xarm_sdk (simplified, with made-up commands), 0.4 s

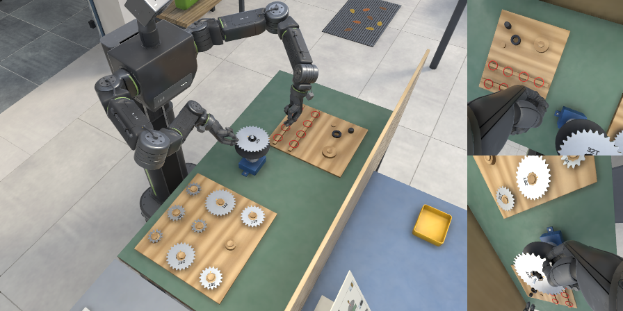R 407 57 190, 78 62 -4, 1 -7 -100, 0, tips 18 55 92, 17 65 106, 3 65 106, -8 27 57, -17 28 51. L 492 224 198, -25 -78 -57, -18 -54 82, 0, tips 20 -62 87, 18 -69 106, 3 -70 105, -8 -27 57, -17 -29 51. Base. Camera 1067 -626 1259, -45 44 -78, 74 67 -4
right.set_servo_cartesian([407.3, 56.7, 190.1, -92.0, -3.6, -51.5])
right.set_gripper_position(0)
right.move_thumb(17.6, 54.9, 92.4)
right.move_index(17.1, 65.2, 105.6)
right.move_middle(2.8, 65.2, 105.7)
right.move_ring(-8.0, 27.4, 56.7)
right.move_little(-16.8, 28.5, 51.5)
left.set_servo_cartesian([491.7, 224.1, 198.0, 124.9, -0.3, -18.0])
left.set_gripper_position(0)
left.move_thumb(20.3, -62.1, 87.4)
left.move_index(17.9, -68.5, 105.8)
left.move_middle(2.9, -69.8, 105.1)
left.move_ring(-8.0, -27.3, 56.7)
left.move_little(-16.7, -28.7, 51.1)
base.move(0.0, 0.0, 0.0)

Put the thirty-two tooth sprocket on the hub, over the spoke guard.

right.set_servo_cartesian([407.0, 56.5, 187.6, -91.1, -3.2, -51.8])
right.move_thumb(18.0, 59.5, 88.9)
right.move_index(17.9, 57.4, 104.1)
right.move_middle(3.0, 61.4, 105.5)
right.move_ring(-7.8, 27.0, 57.4)
right.move_little(-15.6, 28.4, 51.8)
left.set_servo_cartesian([491.6, 224.6, 198.1, 125.0, -0.3, -18.0])
left.set_gripper_position(3)
left.move_thumb(21.2, -63.0, 87.3)
left.move_index(17.9, -67.8, 105.8)
left.move_middle(2.9, -69.8, 104.7)
left.move_ring(-8.2, -27.3, 56.8)
left.move_little(-16.3, -28.9, 50.8)
